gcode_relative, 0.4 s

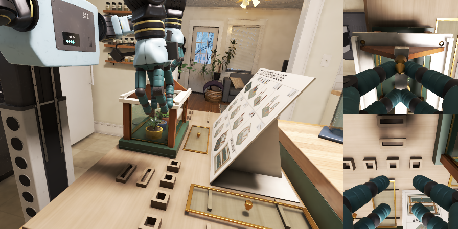R 485 -226 193, 17 1 -98, 1 100 1, 25, tips 19 -20 131, 19 21 131, -19 21 131, -19 -21 131. L 429 81 255, -3 1 -100, 100 0 -3, 4, tips 19 9 129, 19 -11 130, -19 -5 130, -19 5 130. Base. Camera 591 -596 295, -19 93 -30, 97 22 7

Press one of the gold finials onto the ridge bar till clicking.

T1 G91 G1 X0.8 Y0.3 Z-0.4 A0.0 B0.0 C0.0 S25.0
T2 G91 G1 X0.9 Y0.8 Z10.9 A0.0 B0.0 C0.0 S0.0
